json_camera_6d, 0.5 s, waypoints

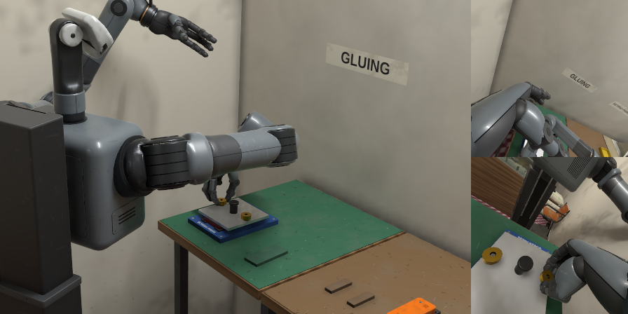R -39 116 1945, -3 93 36, -91 12 -39, 18, tips 16 28 123, 25 63 125, 6 62 124, -13 40 63. L -102 -314 1878, 67 60 -44, -55 0 -84, 96, tips 17 13 122, 29 -106 123, 6 -107 125, -18 -107 121. Camera 866, 3 -93 -36
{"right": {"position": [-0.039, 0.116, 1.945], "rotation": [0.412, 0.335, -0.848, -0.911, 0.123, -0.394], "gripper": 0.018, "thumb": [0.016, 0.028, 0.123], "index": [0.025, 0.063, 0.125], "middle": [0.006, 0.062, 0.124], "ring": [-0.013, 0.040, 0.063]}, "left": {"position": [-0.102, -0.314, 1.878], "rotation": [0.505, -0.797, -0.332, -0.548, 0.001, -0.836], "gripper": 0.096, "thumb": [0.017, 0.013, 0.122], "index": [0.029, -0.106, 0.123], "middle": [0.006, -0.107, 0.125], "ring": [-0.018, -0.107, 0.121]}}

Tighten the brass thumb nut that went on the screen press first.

{"right": {"position": [-0.042, 0.116, 1.944], "rotation": [-0.030, 0.353, -0.935, -0.999, -0.036, 0.018], "gripper": 0.002, "thumb": [0.022, 0.064, 0.108], "index": [0.023, 0.043, 0.118], "middle": [0.006, 0.045, 0.116], "ring": [-0.013, 0.040, 0.058]}, "left": {"position": [-0.101, -0.313, 1.878], "rotation": [0.505, -0.797, -0.332, -0.549, 0.001, -0.836], "gripper": 0.096, "thumb": [0.017, 0.013, 0.122], "index": [0.029, -0.106, 0.124], "middle": [0.006, -0.107, 0.125], "ring": [-0.018, -0.107, 0.121]}}
